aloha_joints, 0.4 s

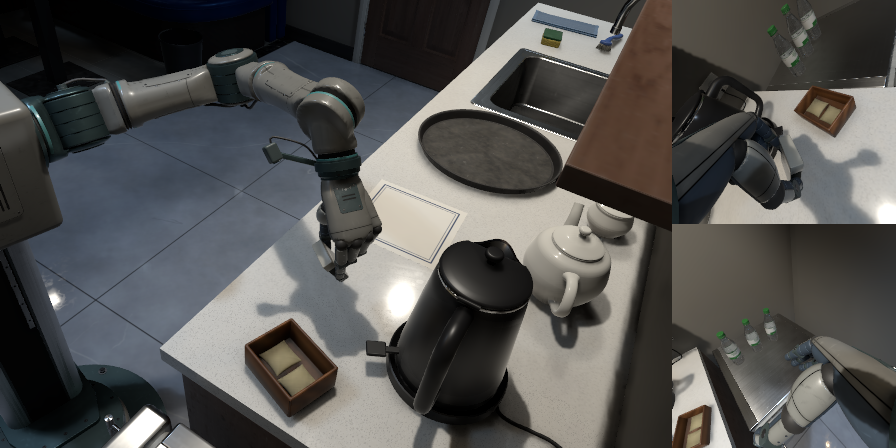R joints 141 47 84 108 64 104 -89, 498 -72 297, 33 58 -75, 70 -68 -21, 93, tips 15 -10 122, 21 103 119, 4 105 123, -13 105 119, -28 101 98. L joints 121 69 77 88 74 89 150, 574 353 114, -8 7 -99, -92 37 10, 19, tips 15 -18 122, 16 -72 123, 7 -33 70, -8 -29 64, -17 -31 57. Torso joints 717. Camera 925 -83 673, -48 58 -65, 71 70 11
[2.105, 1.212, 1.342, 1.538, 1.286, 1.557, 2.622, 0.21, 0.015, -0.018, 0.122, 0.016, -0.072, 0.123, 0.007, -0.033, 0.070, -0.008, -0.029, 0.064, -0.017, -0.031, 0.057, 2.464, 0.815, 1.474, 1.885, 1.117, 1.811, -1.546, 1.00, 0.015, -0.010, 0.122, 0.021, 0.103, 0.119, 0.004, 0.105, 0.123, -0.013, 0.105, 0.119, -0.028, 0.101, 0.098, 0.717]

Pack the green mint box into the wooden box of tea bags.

[2.140, 1.042, 1.279, 1.671, 0.961, 1.558, 2.957, 0.04, 0.016, -0.031, 0.120, 0.017, -0.061, 0.122, 0.007, -0.033, 0.069, -0.008, -0.029, 0.063, -0.016, -0.031, 0.058, 2.463, 0.816, 1.474, 1.886, 1.117, 1.810, -1.545, 1.00, 0.015, -0.010, 0.122, 0.021, 0.103, 0.119, 0.004, 0.105, 0.123, -0.013, 0.105, 0.119, -0.028, 0.101, 0.098, 0.717]
